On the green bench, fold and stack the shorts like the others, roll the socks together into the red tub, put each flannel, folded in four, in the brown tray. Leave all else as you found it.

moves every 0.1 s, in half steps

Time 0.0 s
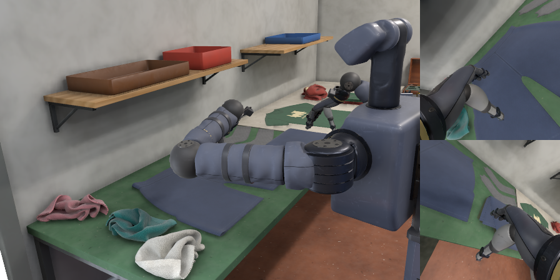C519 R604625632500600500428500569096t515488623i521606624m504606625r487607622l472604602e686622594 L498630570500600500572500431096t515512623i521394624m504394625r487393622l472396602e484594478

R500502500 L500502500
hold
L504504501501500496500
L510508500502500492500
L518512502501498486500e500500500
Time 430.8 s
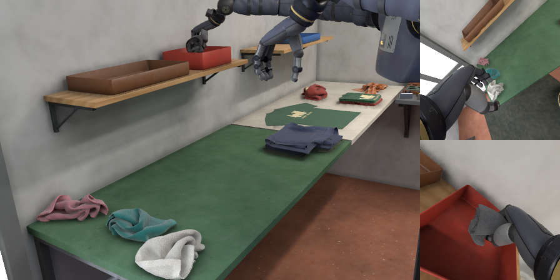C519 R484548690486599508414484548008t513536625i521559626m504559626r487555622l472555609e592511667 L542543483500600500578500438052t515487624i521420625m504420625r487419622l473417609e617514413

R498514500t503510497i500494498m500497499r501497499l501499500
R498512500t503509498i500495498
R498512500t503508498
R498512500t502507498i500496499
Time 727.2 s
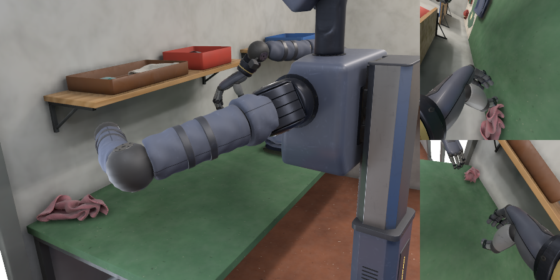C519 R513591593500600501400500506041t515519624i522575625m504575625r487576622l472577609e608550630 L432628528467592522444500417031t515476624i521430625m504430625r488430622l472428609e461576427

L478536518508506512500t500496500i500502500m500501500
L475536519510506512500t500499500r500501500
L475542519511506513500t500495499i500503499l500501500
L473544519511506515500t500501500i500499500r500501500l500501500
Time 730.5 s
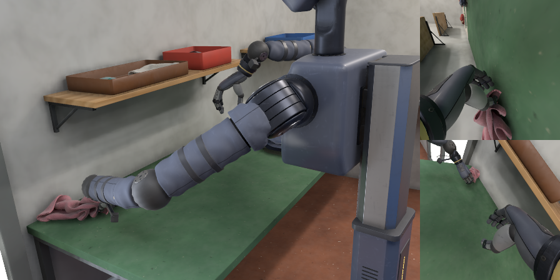C519 R513591594500600501400500506041t515519624i522575625m504575625r487576622l472577609e608550630 L405659550447571547434500425025t515473624i521434625m504433625r488432622l472431609e464602456

hold
hold
L498504500
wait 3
Lt500496500i500504500m500504500r500504500l500504500
L498502498i500505500r500505500l500505500
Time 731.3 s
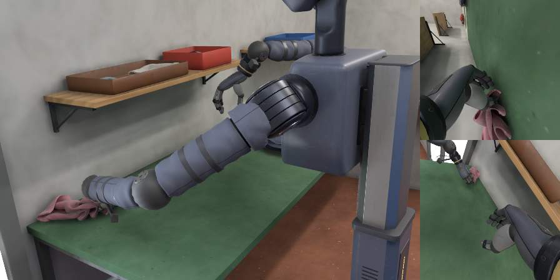C519 R513591594500600501400500506041t515519624i521575625m504575625r487576622l472577609e608550630 L405660550447571547434500425023t515472624i521434625m504434625r488433622l472431609e464602456

Li500505500m500505500r500505500l500506500
Lt500497500i500505500m500505500r500505500l500505500
Lt500497500m500505500r500504500l500504500
Lt500497500m500503500
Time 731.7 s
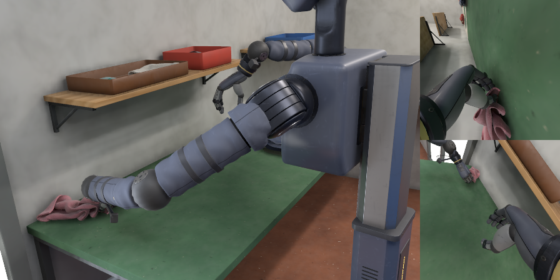C519 R513591594500600501400500506041t515519624i522575625m504575625r487576622l472577609e608550630 L405660549447571547434500425013t515468624i521441625m504440625r488440622l472438609e464602456

Lt500499500m500499500r500502500l500502500
Lt500494499i500504499m500501500r500506500l500506500
Lt501486495i499509497m500504498r500506500
Lt502479492i499512496m500507498
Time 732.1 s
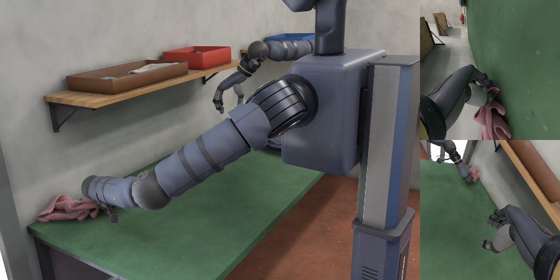C519 R513591594500600501400500506041t515519624i521575625m504575625r487576622l472577609e608550630 L405660549447571547434500425002t515461623i521445624m504443624r488446622l472444609e464602456

Lt504469483i499518492m500510495r500503500l500502500
Lt506465479i499521490m501510496
Li499522489l500502500
Lt506467480r500502500
Lt506466480i498523489m500509496l500502500
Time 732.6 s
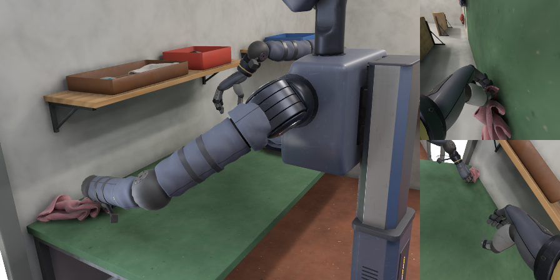C519 R513591594500600501400500506041t515519624i521575625m504575625r487576622l472577609e608550630 L405660549447571547434500425000t515457621i520445625m505447623r488448622l472446609e464602456

Li499524489r500502500l500502500
Lt506466479m500510496
Lt506465479i498525488r500502500l500502500
Li498525488m501511496
Lm501511495
Lt507464478i498526488r500502500l500501500
Lt506463477i497526487m500511494l500502500
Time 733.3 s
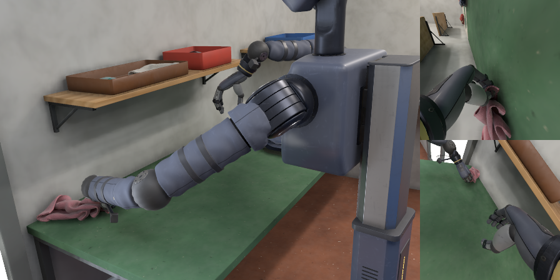C519 R513591594500600501400500506041t515519624i522575625m504575625r487576622l472577609e608550630 L405660549447571547434500425000t515458622i522446626m505448624r488452622l472449610e464602456

L500502500i497526487e492488492
L510492494498498498500m500512494e489482477
L521482488495496495500t506465480i497524488m500511495
L528476486493494494500t505467482i497523489m499510495
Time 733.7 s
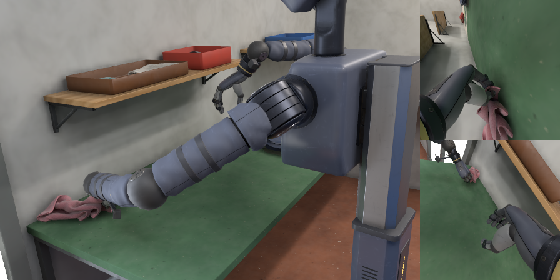C519 R513591594500600501400500506041t515519624i522575625m504575625r487576622l472577609e608551630 L408657548448573544435500424000t515458622i522446626m506448625r488453622l473451610e463600452

L532474487494494492500t505466481
L534474487495494493500t505465480i497524488m500511495
L536474486494494492500t506465479i497525488
L538472486492492490500t506464478i497526487m501512494
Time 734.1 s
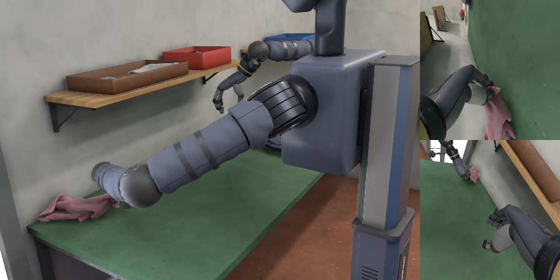C519 R513591594500600501400500506041t515519624i521575625m504575625r487576622l472577609e608551630 L415651545450578538439499421000t515458623i522446626m505448625r488453622l473451610e461594444

L540468486492488488500
L544468485493486486500t506462477i497527487
L548468486491484484500t507461476i497527486m503512494
L550468487491482484500
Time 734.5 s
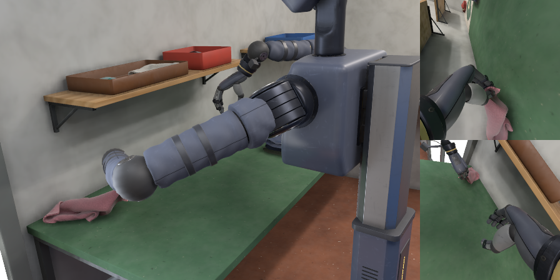C519 R513591593500600501400500506041t515519624i522575625m504575625r487576622l472577609e608551630 L425644541454585528448500415000t515457623i522446626m506448625r488453622l473451610e460587437

L552466487491482484500i497527486e495462478
L552466489491482484500e496466481
L549464491492482482500e497472487
L549464492492480482500
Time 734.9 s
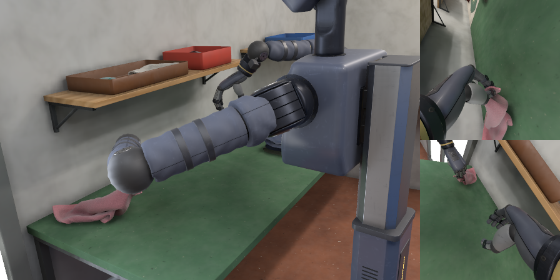C519 R513591594500600501400500506041t515519624i521575625m504575625r487576622l472577609e608551630 L437636538462591517460500408000t517457623i522446626m509448625r488453622l473451610e459580433

L545462492494478482500
L543464493495480485500
L540466495495480485500
L538466496495482485500
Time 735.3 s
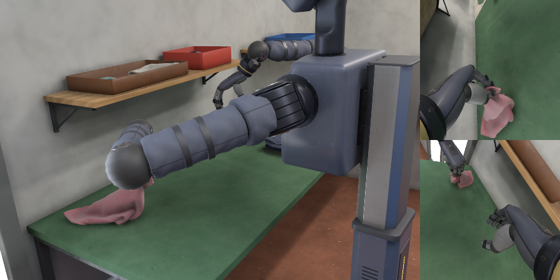C519 R513591593500600501400500506041t515519624i522575625m504575625r487576622l472577609e608551630 L446628537471595508474501403000t516457623i522446626m508448625r488453622l473451610e459577432

L535468498497482487500
L533470499496484489500
L531470499497484487500
L529472498497486487500
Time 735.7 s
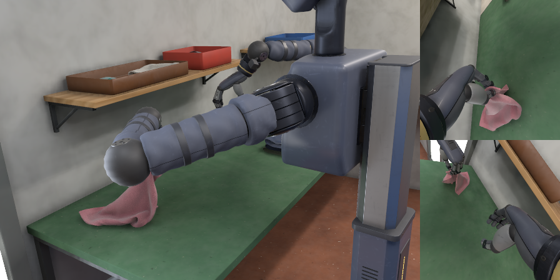C519 R513591594500600501400500506041t515519624i521575625m504575625r487576622l472577609e608551630 L453622536479598503486500401000t516457623i522446626m508448625r488453622l473451610e459575432

L525474499498488489500
L516484502499492496500
L506496501498496498500
hold
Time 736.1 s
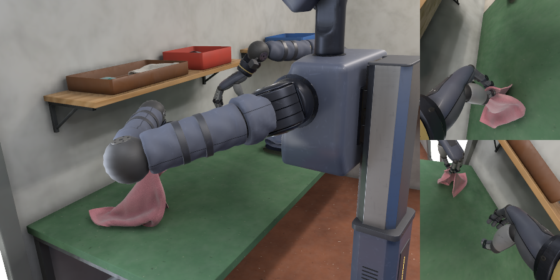C519 R513591594500600501400500506041t515519624i522575625m504575625r487576622l472577609e608551630 L456619536483598501491500400000t516457623i522446626m508448625r488453622l473451610e458574432

hold
hold
hold
hold
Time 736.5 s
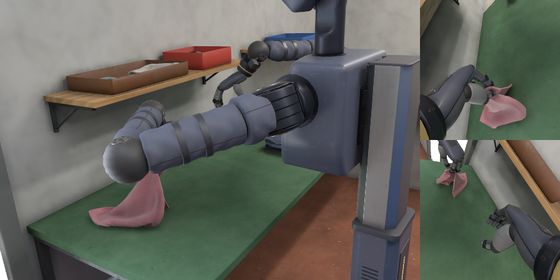C519 R513591594500600501400500506041t515519624i522575625m504575625r487576622l472577609e608551630 L456619536483598501491500400000t516457623i522446626m508448625r488453622l473451610e458574432

hold
hold
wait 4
L505508487500502500500
L510512475
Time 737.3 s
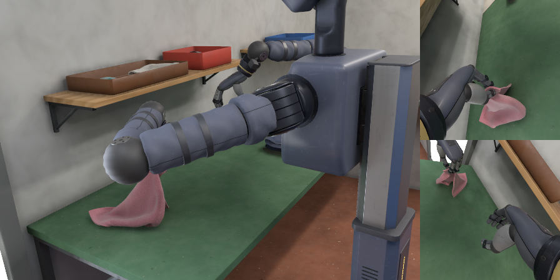C519 R513591594500600501400500506041t515519624i521575625m504575625r487576622l472577609e608551630 L457619535483598501490500401000t516457623i522446626m508448625r488453622l473451610e458574431

L513514470500502500500
L512514472500504500500
L514516472
L515518471500502500500
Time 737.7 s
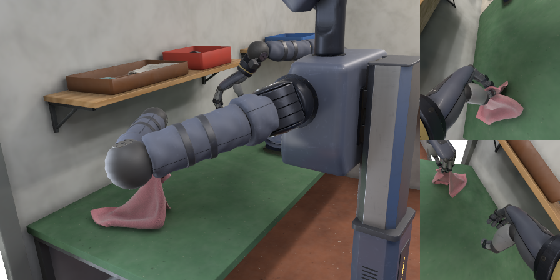C519 R513591593500600501400500506041t515519624i521575625m504575625r487576622l472577609e608551630 L459622529483598502488500401000t516457623i522446626m508448625r488453622l473451610e461574425

L515518469500504500500
L515520469500504500500
L518522467500504500500
L520522467500504500500
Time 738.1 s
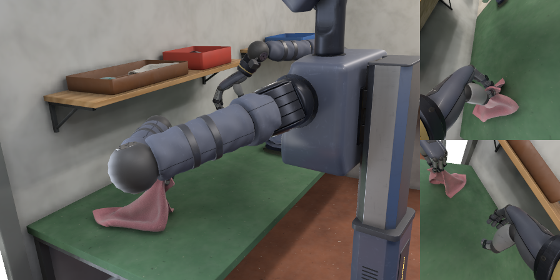C519 R513591593500600501400500506041t515519624i522575625m504575625r487576622l472577609e608551630 L463626522482598503485500401000t516457623i522446626m508448625r488453622l473451610e464573419

L520526466500504498500
L520526466500504498500
L520530466500504498500
L522532466498504498500
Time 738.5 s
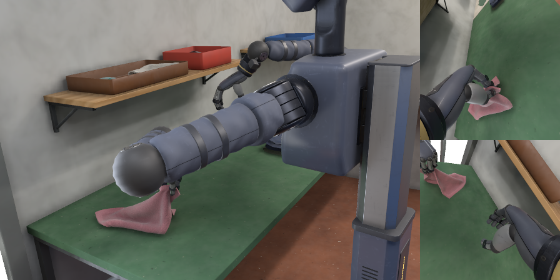C519 R513591594500600501400500506041t515519624i522575625m504575625r487576622l472577609e608551630 L467632514484599503482500402000t516457623i522446626m508448625r488453622l473451610e468572412

L520534466498504498500
L522536466498504498500
L523536468500504498500
L523534470500504498500
